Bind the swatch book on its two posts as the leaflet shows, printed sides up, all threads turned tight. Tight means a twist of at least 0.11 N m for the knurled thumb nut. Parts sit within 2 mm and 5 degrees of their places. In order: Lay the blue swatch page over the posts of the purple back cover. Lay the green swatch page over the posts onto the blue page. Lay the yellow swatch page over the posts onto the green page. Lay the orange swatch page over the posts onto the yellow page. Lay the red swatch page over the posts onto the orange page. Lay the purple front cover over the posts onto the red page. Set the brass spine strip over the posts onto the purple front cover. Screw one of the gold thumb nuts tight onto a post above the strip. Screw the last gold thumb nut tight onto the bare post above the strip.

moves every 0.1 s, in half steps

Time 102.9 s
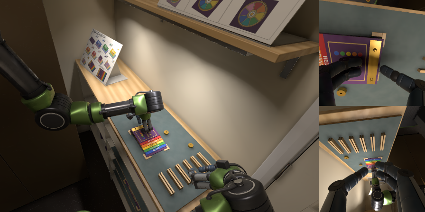C538 R544620322465575556415500447015t500484645i512516647m488516647e469604261 L494653400498600507446493584034t500524629i512473631m488473631e421602359

L498450500i500502500m500504500
L498450500i500504499
L498466500
hold
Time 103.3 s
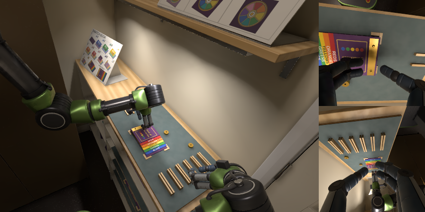C538 R544620322465575556415500447015t500484645i512516647m488516647e469604261 L494646400498600507446493584031t500524629i512476631m488476631e421602359

hold
Li500501500
hold
Lt500502503i500499502m500499502
Lt500513512i500488511m500488511
Lt500531517i500469517m500469517
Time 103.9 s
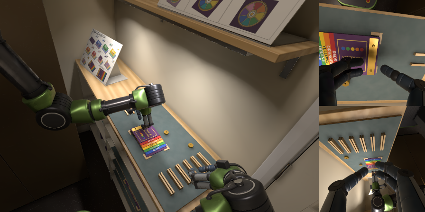C538 R544620322465575556415500447015t500484645i512516647m488516647e469604261 L494646400498600507446493584037t500528633i512474634m488474634e421602359

Lt500543513i500461514m500461514
Lt500537505i500466506m500466506
Lt500522500
Lt500510499i500487499m500488499
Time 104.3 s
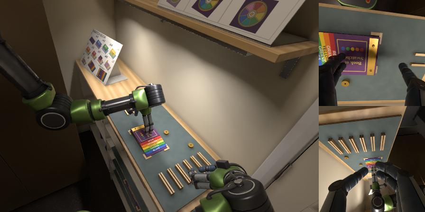C538 R544620322465575556415500447015t500484645i512516647m488516647e469604261 L494646400498600507446493584122t500572646i512433648m488433648e421602359

Li500493499m500493499
hold
L504492497500504500500t500491500i500509500m500509500
L517480494498510500500t500488500i500512500m500512500
